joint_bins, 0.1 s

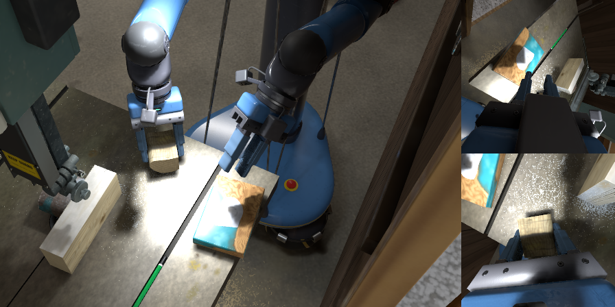R joints -19 13 93 7 -87 161, 549 -23 30, 27 22 -94, 63 -77 0, 58. L joints -7 -3 116 6 -68 52, 558 135 104, 69 -18 -70, 45 -65 62, 28. Torso joints 817. Camera 1027 332 904, -51 -22 -83, -44 90 3

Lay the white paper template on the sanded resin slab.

128 128 127 128 129 128 106 128 128 128 128 128 128 75 128
